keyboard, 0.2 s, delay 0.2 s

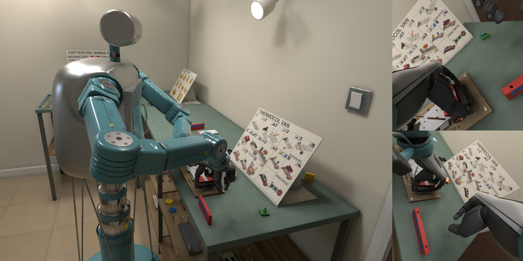R 111 488 758, 0 100 0, 65 0 76, 7, tips 15 31 125, 15 62 126, 6 44 74. L 68 564 908, 1 100 0, -95 1 -32, 50, tips 15 -3 124, 15 -91 125, 6 -44 64. Base. Camera 600, 1 35 94, 100 -4 0

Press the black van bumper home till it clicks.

L> r4 z6 middle 0 -1 2
